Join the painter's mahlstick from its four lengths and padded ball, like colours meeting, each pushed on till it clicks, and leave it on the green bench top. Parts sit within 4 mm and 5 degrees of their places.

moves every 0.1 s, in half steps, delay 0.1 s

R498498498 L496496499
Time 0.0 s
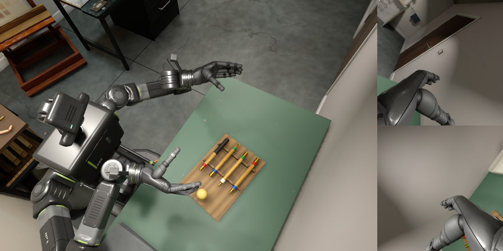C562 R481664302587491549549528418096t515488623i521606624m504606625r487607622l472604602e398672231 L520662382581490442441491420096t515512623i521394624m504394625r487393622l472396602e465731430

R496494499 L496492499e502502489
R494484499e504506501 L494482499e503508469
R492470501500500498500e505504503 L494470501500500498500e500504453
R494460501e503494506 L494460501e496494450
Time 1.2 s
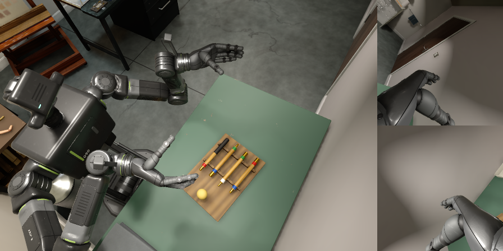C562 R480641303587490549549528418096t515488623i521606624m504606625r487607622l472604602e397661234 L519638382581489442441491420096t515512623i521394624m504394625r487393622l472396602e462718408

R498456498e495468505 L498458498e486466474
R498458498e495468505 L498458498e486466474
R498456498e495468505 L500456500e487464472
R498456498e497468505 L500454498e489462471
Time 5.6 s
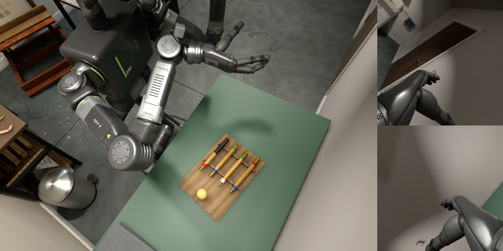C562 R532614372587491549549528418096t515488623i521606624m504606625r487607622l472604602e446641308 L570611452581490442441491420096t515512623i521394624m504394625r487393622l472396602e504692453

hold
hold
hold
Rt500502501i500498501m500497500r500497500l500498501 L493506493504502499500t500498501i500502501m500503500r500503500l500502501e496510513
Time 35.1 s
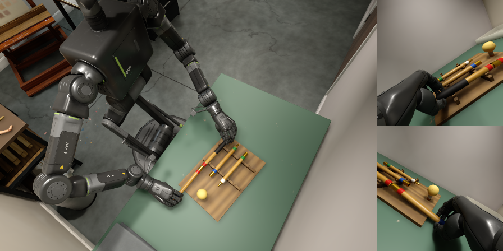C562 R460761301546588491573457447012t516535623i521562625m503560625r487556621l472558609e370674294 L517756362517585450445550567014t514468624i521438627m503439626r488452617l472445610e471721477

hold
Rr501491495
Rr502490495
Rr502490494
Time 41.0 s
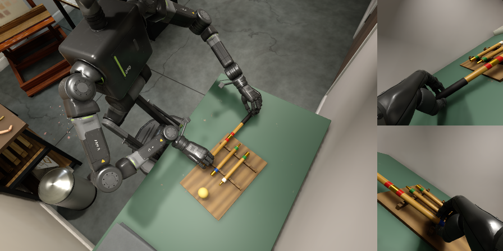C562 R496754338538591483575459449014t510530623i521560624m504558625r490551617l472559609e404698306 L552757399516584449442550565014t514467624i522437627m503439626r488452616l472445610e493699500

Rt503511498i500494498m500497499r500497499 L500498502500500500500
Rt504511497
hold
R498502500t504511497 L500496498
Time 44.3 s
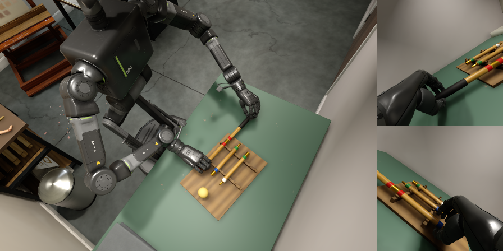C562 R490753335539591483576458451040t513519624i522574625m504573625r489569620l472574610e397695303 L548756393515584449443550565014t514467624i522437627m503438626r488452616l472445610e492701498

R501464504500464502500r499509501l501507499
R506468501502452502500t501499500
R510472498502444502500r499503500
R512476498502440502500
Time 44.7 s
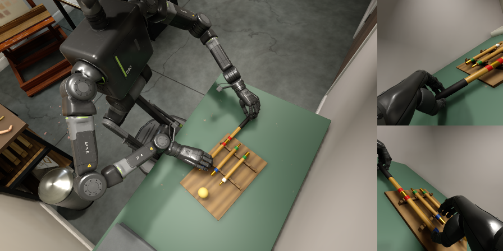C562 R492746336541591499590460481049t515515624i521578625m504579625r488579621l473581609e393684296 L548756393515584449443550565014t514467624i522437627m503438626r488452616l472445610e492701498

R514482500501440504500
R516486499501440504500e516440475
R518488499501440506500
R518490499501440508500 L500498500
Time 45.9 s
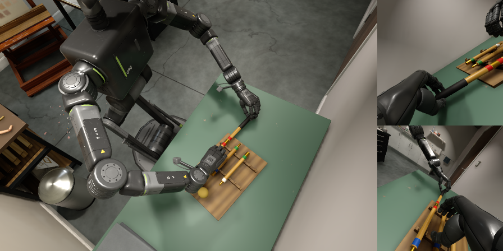C562 R501742337502597525548477585049t515515624i521578625m504579625r487579621l473581609e429655296 L548756393515585449443550565014t514467624i522437627m503438626r488452616l472445610e492701498

R515494508487442508500
R515494508487442506500
R515494508485442507500
R513496508483442507500e569518566
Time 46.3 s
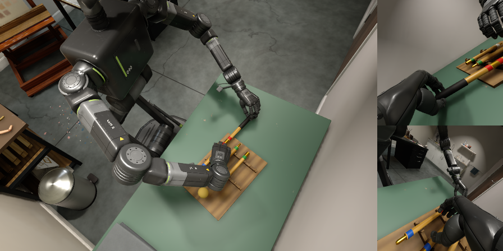C562 R504741338489599513509488599049t515515624i521578625m504579625r487579621l473581609e445655307 L549756393515585449443550565014t514467624i522437627m503438626r488452616l472445610e492701498

R514498510482442503500e564520567
R512500510482444501500e555516566
R511500508480444499500e549516563
R511500508479444497500e540516558
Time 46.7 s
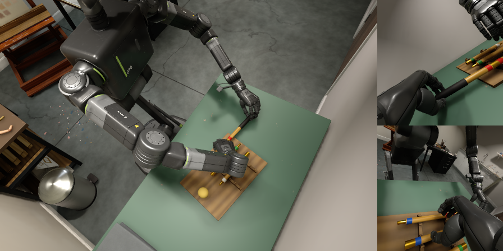C562 R507741339487599494469501595049t515515624i521578625m504579625r487579621l473581609e456658320 L549756393515584449443550565014t514467624i522437627m503438626r488452616l472445610e492701498

R509504507481446495500e532514549
R507506507481448495500e523506543
R507508507481450493500e518504534
R507510507482452491500
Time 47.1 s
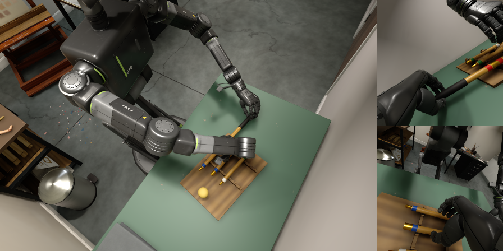C562 R510743340495598480440513579049t515515624i521578625m504579625r487579621l473581609e462660329 L549756393515584449443550565014t514467624i522437627m503438626r488452616l472445610e492701498

R507512505484456488500
R505510503486464490500
R500508500491476493500
R498504500495484497500e500504502
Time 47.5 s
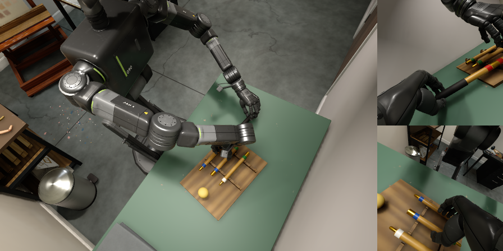C562 R512745340508595470422525558049t515515624i521578625m504579625r487579621l473581609e463659331 L549756393515584449443550565014t514467624i522437627m503438626r488452616l472445610e492701498

R498500500498492498500
hold
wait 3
R496500499
R493500497
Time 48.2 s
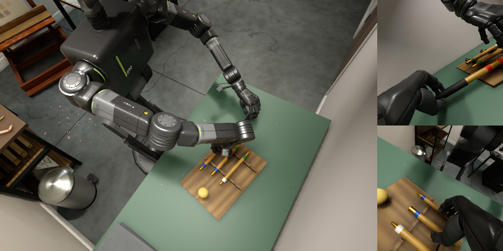C562 R512745340509595470421525556049t515515624i521578625m504579625r487579621l473581609e463659331 L549756393515584449443550565014t514467624i522437627m503438626r488452616l472445610e492701498

hold
hold
hold
R498502498t500504500i500497500m500497500r500496500l500496500
R497508496t500505500i500496500m500496500r500495500l500494500
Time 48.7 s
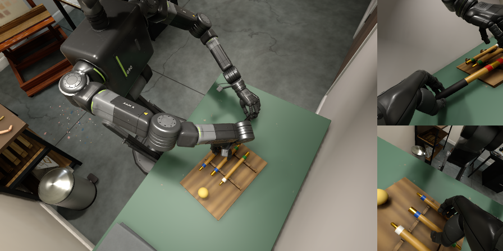C562 R511746340509595470421525556048t515516624i521578625m504578625r487578621l473580609e463659331 L549756393515584449443550565014t514467624i522437627m503438626r488452616l472445610e492701498

R499516492t500505500i500496500m500496500
R500524490t500504500i500496500m500496500r500495500l500494500
R502530489t500504500i500496500m500496500r500495500l500495500
R500532490m500496500r500495500l500495500
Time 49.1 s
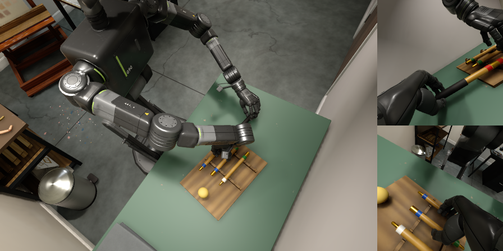C562 R512751338509595470421525556037t515521624i521572625m504573625r487572621l472572609e463664333 L549756393515584449443550565014t514467624i522437627m503438626r488452616l472445610e492701498

R500528488t500504500i500497500m500496500r500495500l500495500
R499522492500500498500t500504500i500497501m500496501r500496500l500495500
R497514496t500504500i500497501m500497501r500496500l500495500
R498508498t500504500i500496500m500497501r500496500l500495500
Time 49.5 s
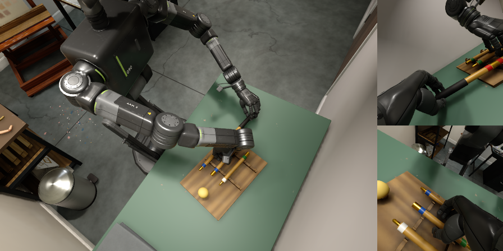C562 R512755337509595470422525557028t515525624i521569625m504565625r487566621l472567609e463668336 L549757393515584449443550565014t514467624i522437627m503438626r488452616l472445610e492701498

Rt500504500i500494500m500496501r500496500l500495500
Rt500504500i500494500m500496500r500496500l500495500
Rt500504500i500495500m500495500r500496500l500495500
Rt500504500i500494500m500495500r500496500l500495500
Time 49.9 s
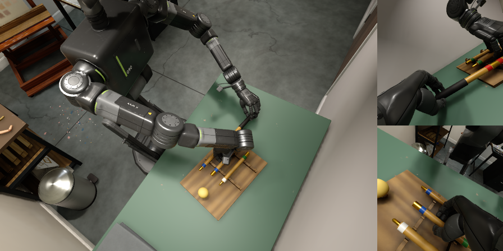C562 R512756337509595470422526557016t515530624i521562626m504560625r487561621l472560609e463668336 L549756393515584449443550565014t514467624i522437627m503438626r488452616l472445610e492701498

Rt500502500i500494500m500495500r500496500l500495500
Ri500499500m500499500r500495500l500497500
Rt500509498i500497499m500499499r500496500
Rt501516495i500495497m500498498r500497500
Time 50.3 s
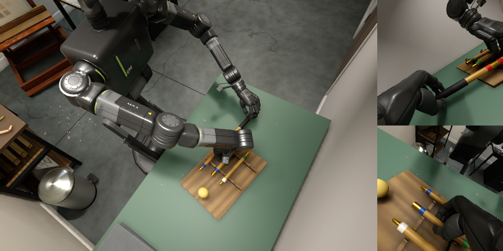C562 R512756337509595470422526556015t515529625i521560626m504558626r487556621l472556609e463668336 L549756393515584449443550565014t514467624i522437627m503438626r488452616l472445610e492701498

Rt501519494i500491497m500496498
Ri500491496r501497499
Ri499489496m500494497l500499500
R496494499
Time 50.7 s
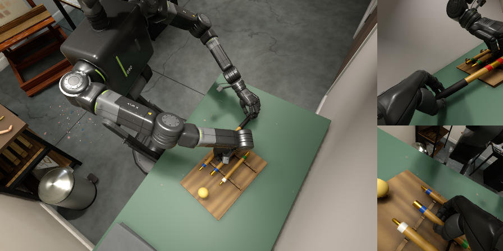C562 R512756337509595470422526556012t516532624i521560625m504558625r488555622l472555609e463668336 L549756393515584449443550565014t514467624i522437627m503438626r488452616l472445610e492701498

R496488499m500494498
R498476498500502500500
R498464498502506502500
R498454498505516505500
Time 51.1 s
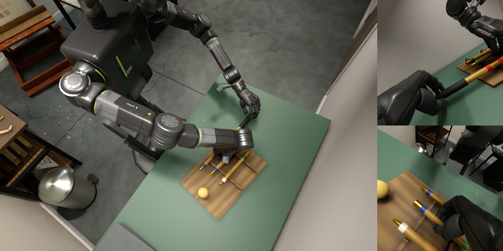C562 R512753336509595470422526557012t516532624i520560625m504558626r488555622l472555609e463665334 L549756393515584449443550565014t514467624i522437627m503438626r488452616l472445610e492701498

R498446498509526507500
R499446496513538508500
R499452494518548509500
R497462494520554511500
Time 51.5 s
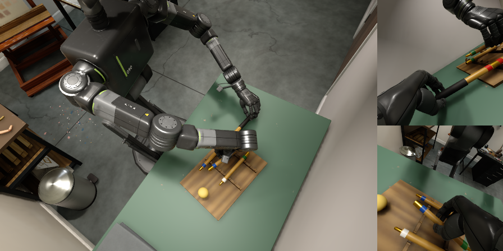C562 R512742336496597478439515578012t516532624i520560625m504558626r488555622l472554609e462662331 L549756393515584449443550565014t514467624i522437627m503438626r488452616l472445610e492701498

R495468493520556509500
R490474491521556507500
R488480490521556503500
R486486488520556501500
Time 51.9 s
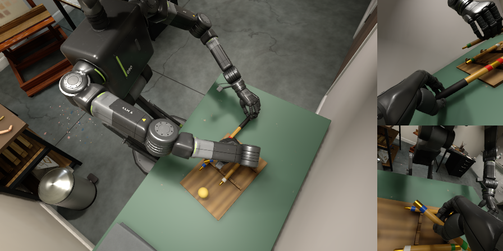C562 R511737336486599494469501595012t516532624i520560625m504557626r488555622l472554609e457663322 L549756393515584449443550565014t514467624i522437627m503438626r488452616l472445610e492701498

R484490486518556499500
R482492487518556497500
R478494487517556495500
R475496486517558493500
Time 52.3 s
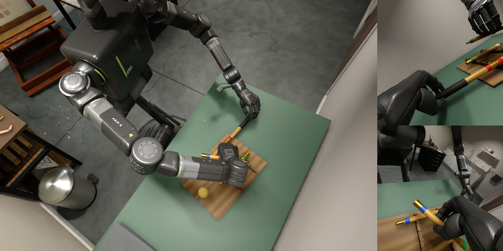C562 R508736333489598514514487598012t516532624i520560625m504557626r488555622l472554609e442663306 L549756393515584449443550565014t514467624i522437627m503438626r488452616l472445610e492701498

R473498484515558493500
R469498483515558492500e401496441
R465498481513558490500
R460498480511558490500
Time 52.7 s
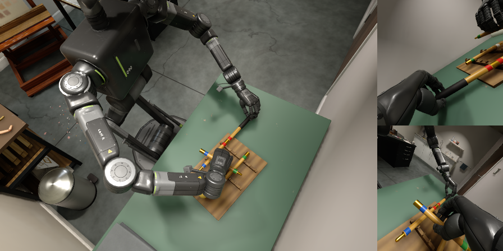C562 R503736331501597525547477585012t516532624i520560625m504557626r488555622l472554609e422662294 L548756393515584449443550565014t514467624i522437627m503438626r488452616l472445610e492701498

R458498480509558490500
R456500479507558491500t499517494i500490497
R454500477504560489500
R451502475502560489500
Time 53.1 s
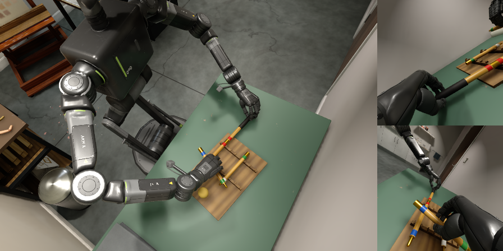C562 R495736326519595526576469557012t516532624i521560625m504557626r488555622l472554609e400661288 L548756393515585449443550565014t514467624i522437627m503438626r488452616l472445610e492701498

R449504476502558489500
R447506476501558492500
R445508474501560492500
R445512474499560494500
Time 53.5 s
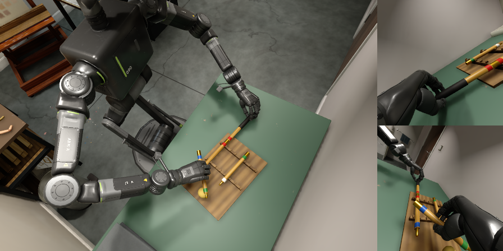C562 R486737321534593516591463521012t516532624i521560625m504557626r488555622l472554609e382661288 L548756393515585449443550565014t514467624i522437627m503438626r488452616l472445610e492701498

R445518473499560494500
R449522476497560494500
R451530475497560496500
R458536480498556498500
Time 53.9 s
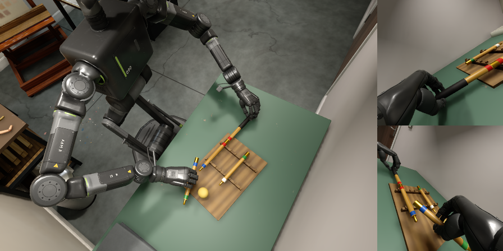C562 R475741315541591499590459482012t516532624i521560625m504557626r488555622l472554609e374665290 L548756393515584449443550565014t514467624i522437627m503438626r488452616l472445610e492701498

R465538483498548498500
R476538490498538498500
R485540492500530500500e525534506
R491538497500520500500
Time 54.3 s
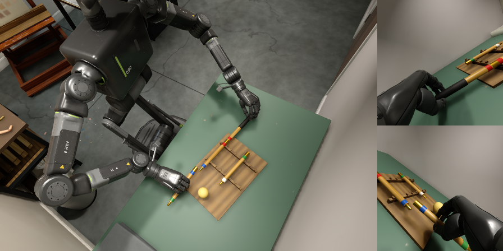C562 R468751311540591485577458453012t516532624i521560625m504557626r488555622l472554609e377672292 L548756393515584449443550565014t514467624i522437627m503438626r488452616l472445610e492701498

R496530499498510500500
R498522502
R500514502500502502500
R500506502
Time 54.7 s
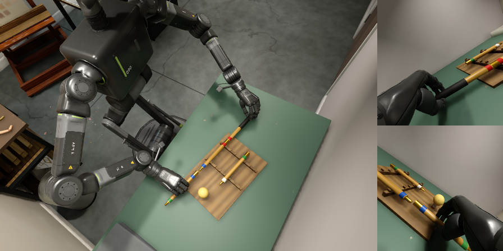C562 R467756310539591483575458449012t516532624i521560625m504557626r488555622l472554609e380676293 L548756393515585449443550565014t514467624i522437627m503438626r488452616l472445610e492701498

hold
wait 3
R502498502
hold
hold
